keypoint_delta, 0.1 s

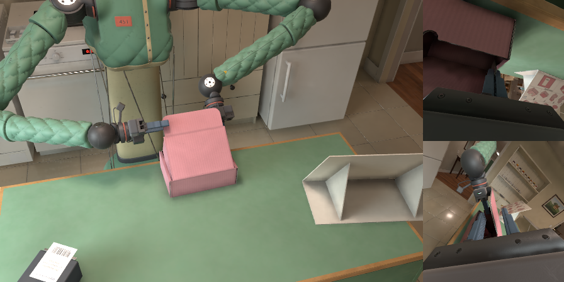R -133 897 1109, 95 0 30, 18 -80 -58, 36. L 68 984 1137, 24 60 -76, 95 3 32, 2. Base. Camera 1092, 2 66 75, 100 -3 0

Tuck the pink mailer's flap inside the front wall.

R499500500507471479494528521 L500500500495500498503500501
